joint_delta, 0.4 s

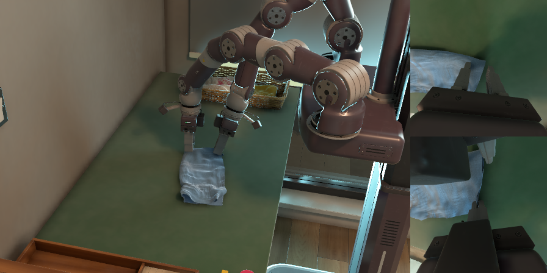R joints -8 25 88 56 118 15 -119, 400 -90 804, 26 27 -93, 21 -95 -22, 3. L joints -33 86 -7 61 -4 41 -136, 497 -80 815, 0 5 -100, 14 -99 -5, 37. Torso joints 798. Base. Camera 127 1312 1744, 19 -83 -53, -97 -24 2

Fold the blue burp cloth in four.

R500502500499500500500497 L499524502479500495501500 B500500500
